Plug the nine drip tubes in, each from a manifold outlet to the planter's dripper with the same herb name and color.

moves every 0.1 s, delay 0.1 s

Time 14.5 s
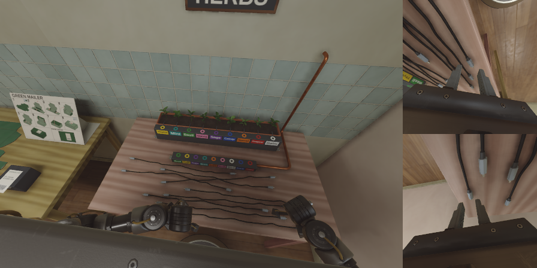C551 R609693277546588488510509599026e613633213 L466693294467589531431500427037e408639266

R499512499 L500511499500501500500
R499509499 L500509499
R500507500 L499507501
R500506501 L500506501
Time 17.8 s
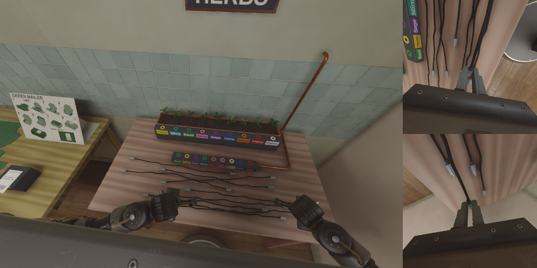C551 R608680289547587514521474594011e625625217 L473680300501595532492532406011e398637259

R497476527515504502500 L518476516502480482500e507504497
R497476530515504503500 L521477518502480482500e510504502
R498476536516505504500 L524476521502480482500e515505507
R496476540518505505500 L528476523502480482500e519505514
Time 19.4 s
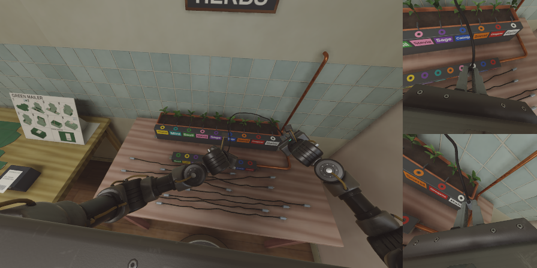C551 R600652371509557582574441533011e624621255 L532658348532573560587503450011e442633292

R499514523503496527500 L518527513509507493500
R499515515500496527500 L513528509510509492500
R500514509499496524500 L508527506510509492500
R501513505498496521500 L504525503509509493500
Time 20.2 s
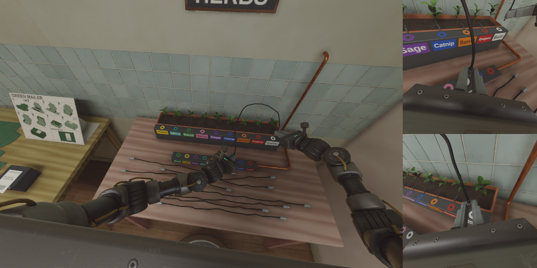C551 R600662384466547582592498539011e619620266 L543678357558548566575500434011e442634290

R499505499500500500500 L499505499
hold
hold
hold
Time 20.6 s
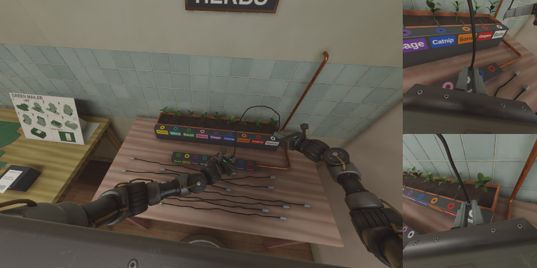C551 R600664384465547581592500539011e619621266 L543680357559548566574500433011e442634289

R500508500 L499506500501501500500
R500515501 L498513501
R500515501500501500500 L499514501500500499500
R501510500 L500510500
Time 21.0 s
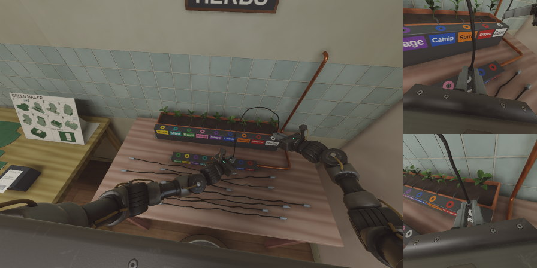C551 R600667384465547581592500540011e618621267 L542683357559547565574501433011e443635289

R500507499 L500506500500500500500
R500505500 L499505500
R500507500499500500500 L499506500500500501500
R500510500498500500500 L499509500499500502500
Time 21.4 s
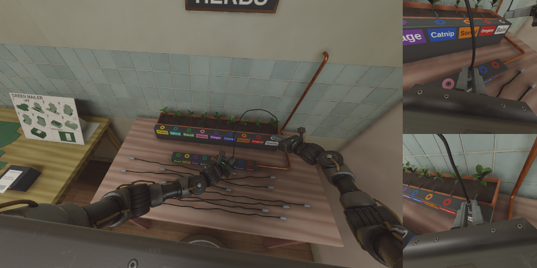C551 R601670385466547582592500539011e616622268 L542686357560546566574500433011e444635288

R501513500497500499500 L499511501498500502500
R501515499496500499500 L499513501497500503500
R502517499495500499500 L498515501
R502520499 L498516501
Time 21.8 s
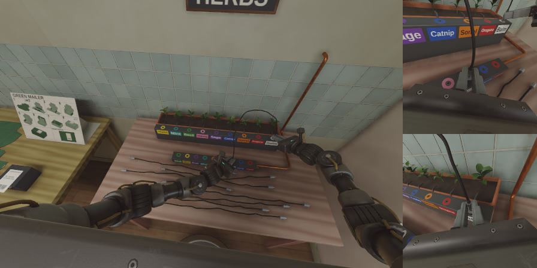C551 R601671386466546582592500539011e616621271 L543687358560546566574500433011e447635289

R502522499 L498518501497500504500
R502524499494500499500 L498520502
R502525499 L498522502
R503525499493500499500 L498523502495500505500
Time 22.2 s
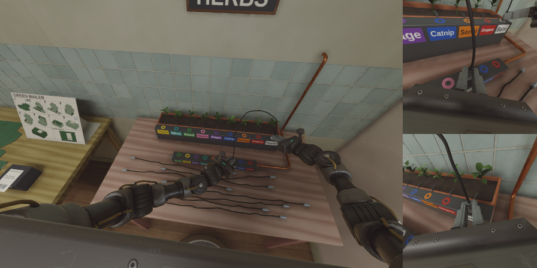C551 R602673387466546582592500539011e616621273 L543687359560545566574501433011e448635290

R503525499 L497524502
R503526499493500498500 L498522502
hold
hold
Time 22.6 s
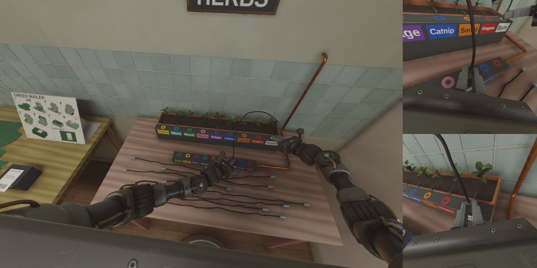C551 R602673387466546582592500539011e616621274 L544688360560546566574500433011e449635291

R502520499494500499500 L498516502497500504500
R502513499496500499500 L499511501498500503500
R501507499498500499500 L499506501499500501500e495499502
R500502499500500500500 L500501500500500500500
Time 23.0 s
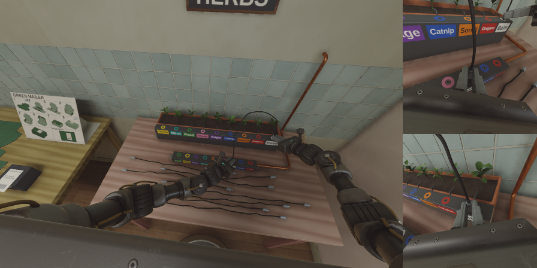C551 R601672386466546582592500539011e616621271 L543688358560546566574501433011e447635289

R500499500 L500499500
R500498500500500500500 L500498500500500500500
hold
hold
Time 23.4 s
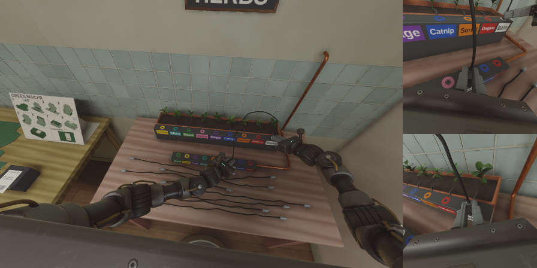C551 R600672384466547582592500539011e616622268 L542688357560546566574501433011e445635288

R500498500501500500515 L500498500501500499520
hold
hold
R500499499
hold
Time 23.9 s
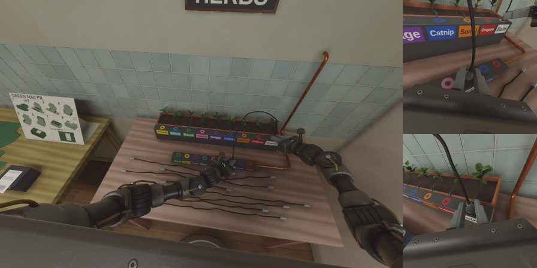C551 R600672385465546582592500539026e616622268 L542687357560545566574501433027e445635288

hold
R500497499501500498500 L499499499500500501500
R500489497502500494500 L498495497501501503500
R501479494504500489500 L496489493502501506500
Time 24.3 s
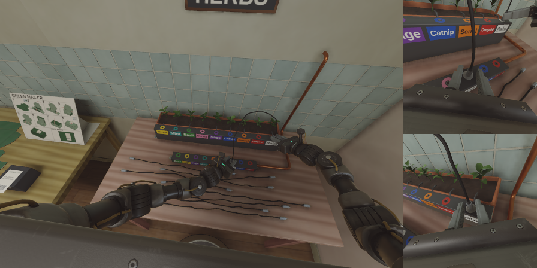C551 R601671384466546582592498539026e616622267 L542687357560545566574501433031e445635288

R502470490507501483500 L493483490503502508500
R502463486508501478500 L490479487504503510500
R501458482507500475500 L486477484504503513500
R501458478506500474500 L483476482503504515500
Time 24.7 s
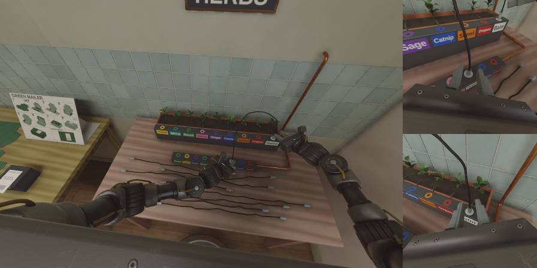C551 R601659380478545586589473537026e621623257 L539680353556549566571513431031e439635289

R501460474504501473500 L479476480503505517500
R500464469502501472500 L473477478503506518500
R500469463499500472500 L467479476502507519500e473488515
R498477457495500472500 L460482473501509522500
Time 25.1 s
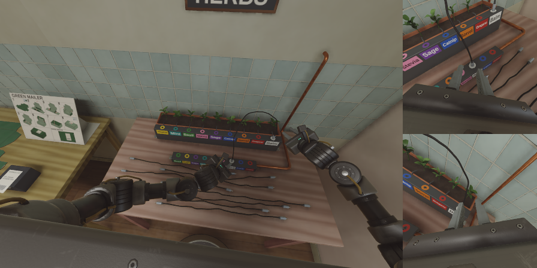C551 R602642369497545589571438534026e629620247 L530670344548559565560532427031e429632292

R497487452491500474500 L454486472499510523500
R496499446487500476500 L449491470498511524500
R496509443483500478500 L444496469497512525500
R494520441480499481500 L442502469496512525500
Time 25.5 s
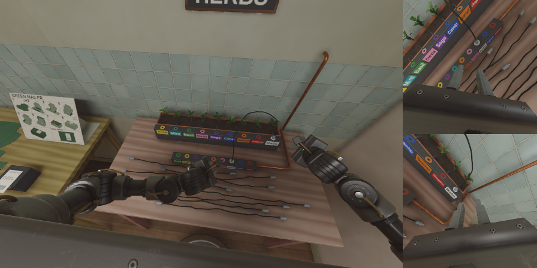C551 R601636348516553583542420543026e635616238 L511664332535573558535547419031e415628295

R494528441477499484500 L441507469495512524500
R493536442475498486500 L443511472494512524500
R492542445474498489500 L444516475493511523500
R493545449473498491500 L447520477493510522500
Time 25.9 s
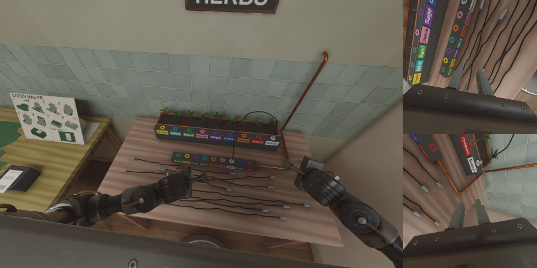C551 R599646323530571563522430568026e633618230 L486666319516586548502548412031e403634276

R493549452472497492500 L450523478493510521500
R492552454472497494500 L453526480492510521500
R492553457472498496500 L456528482490509521500
R492551463473500497500 L463529484489507520500
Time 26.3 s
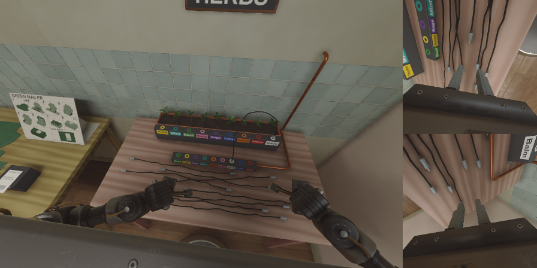C551 R596666301537587533511460591026e625626223 L465675309495593537475534410031e394632267

R494545471476501498500 L471529487490505518500
R495536480480502499500 L480526492491503515500
R496528487484503500500 L487523494492501513500
R498519493489503501500 L493517496493500509500
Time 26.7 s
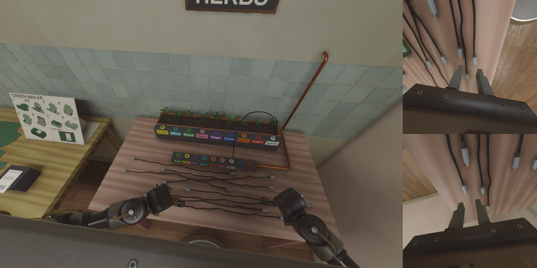C551 R594686288540592500511495599026e611634221 L452687303472593524461512409031e394634263

R499512496493503501500 L497511498495500506500
R499507498496502500500 L500506499497500503500
hold
hold
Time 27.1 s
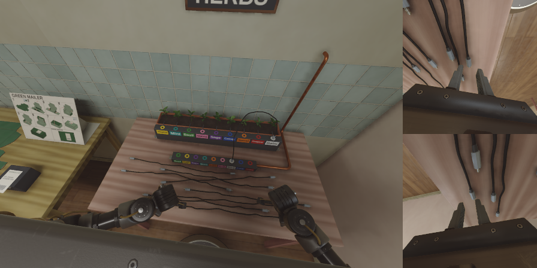C551 R593692286539591487515507599026e605638223 L450693302463591517460500408031e399636263

L500500500
hold
R500501502499498499500 L500502501501500501500
R500504505499495496500 L500504502501501503500
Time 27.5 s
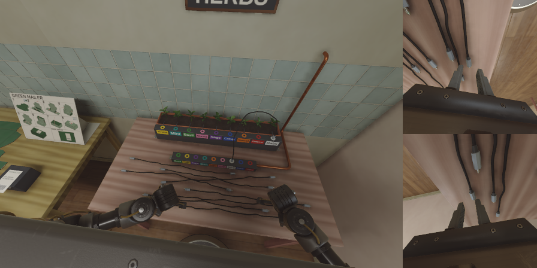C551 R593692286540591487515507599026e605638223 L450693302463591517460500408031e399636263

R501506506499495495500 L501506502502502504500
R501507504499496496500 L502506502502503504500
R500508502 L501507502501502503500
R500509501 L500509501
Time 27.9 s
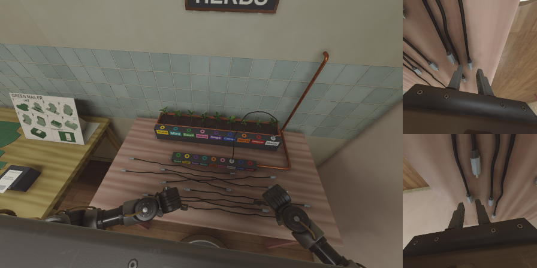C551 R593695288546588488509508599026e606637227 L450695303458589520457500410031e400636266

R499509500 L500510500
R499508499 L500509499
R500506500 L500506500
R500505500 L500504500
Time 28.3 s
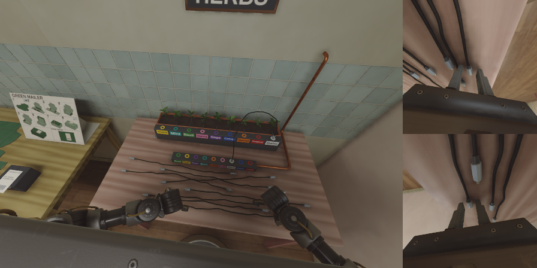C551 R593699288546588488509508599026e606637228 L450699303458588520457500410031e401636267

L500502500
hold
hold
R500501500499499500474
hold
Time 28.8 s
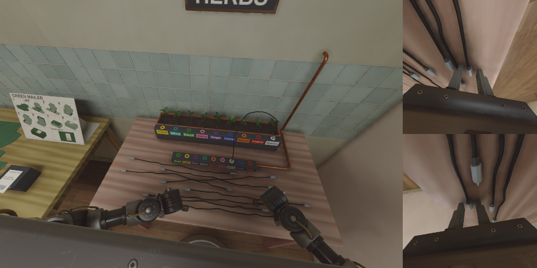C551 R593699288546588489509508599026e606637228 L450700303458588520457500410031e401636267

hold
R500501499
L500502500500500500469
hold
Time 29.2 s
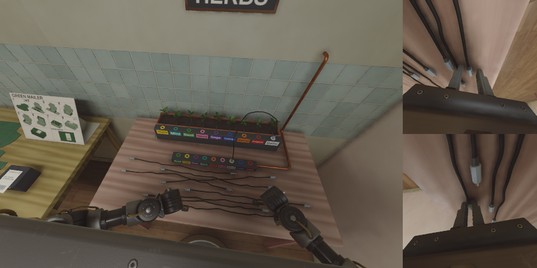C551 R593699288546588489508508599011e606637228 L450700303458588520457500410031e401636267

hold
hold
hold
hold
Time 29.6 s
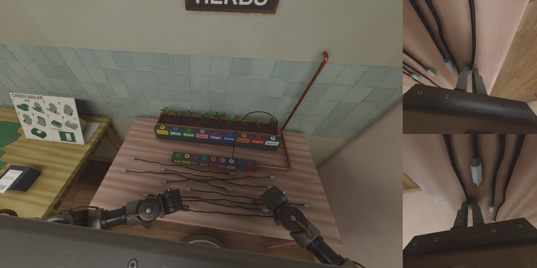C551 R593699288546588489508508599011e606637228 L450700303458588520457500410012e402636267

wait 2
R499494500504502501500 L500494500502498497500
R498486501509504503500 L500486501504495492500
R497476503515506506500 L500475502506492488500
R494469505519507508500 L501468503508490485500e477490495
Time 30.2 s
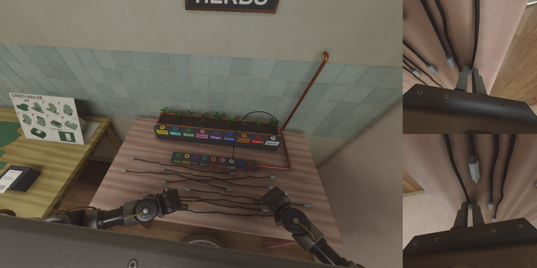C551 R592696288544590493511502599011e608636225 L450697303462590521461505408012e399635266

R490464507521509509500 L501462506510487482500e475488496
R486461511522511511500 L501458511511485481500e476487495
R481461516522512513500 L501458517511485481500e479487497
R476462519521512515500 L500460521512485482500e481487501
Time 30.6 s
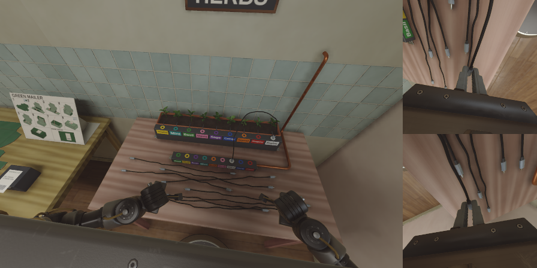C551 R588681292531594516526475593011e614633219 L451681306481594529482526405012e389631264

R469463523520513517500 L499461527513484483500
R464465526518514518500 L499463532514484485500
R459469531515515518500 L499467538514484487500
R453473535513515519500 L498471543514485488500
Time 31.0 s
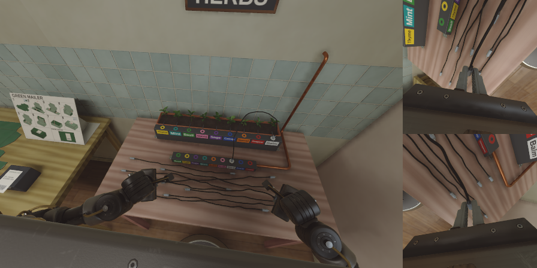C551 R576665301514591539551459576011e612634219 L451664317496590544513544411012e382626265

R449478537511515520500 L497475547514486490500
R448483537509515520500 L496480548513488492500
R446486538508515519500 L496483549512489493500
R446490538506513518500 L496487549512491494500
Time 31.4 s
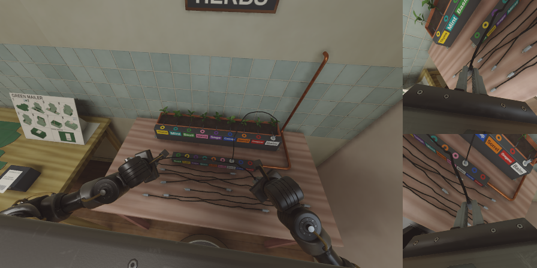C551 R554655316499585552578467554011e598641232 L449653337497579561538557427012e381622273

R445495538504512517500 L496491551511492495500
R444500537503512516500 L496495550510494495500
R446503537503511515500 L496499549509495494500
R446506536503509514500 L495500550509497494500
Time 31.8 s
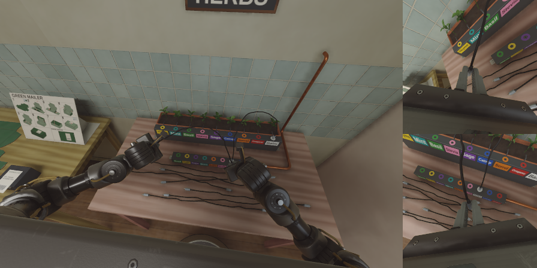C551 R531653333490580559593485535011e589640253 L448649358495569572551564443012e381617283

R446509535503507513500 L496504547508498493500
R447512535503506512500 L495505548507499491500
R448518534503503510500 L495509547505501488500
R450522533505500508500 L494512546504503485500
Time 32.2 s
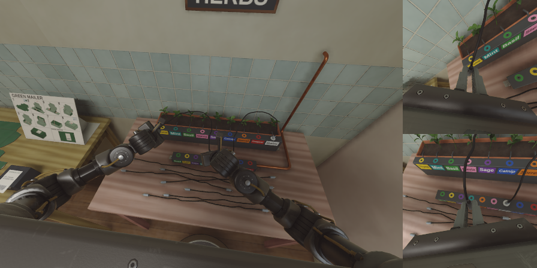C551 R507656348482575564597503523011e578636270 L445650380499560580560564453012e386619286

R453526530508495507500 L495516542501505479500
R460528525511490505500 L496518535498506475500
R471529518513485503500 L497517525496506473500e503496510
R481527511514483501500 L498515516494506472500
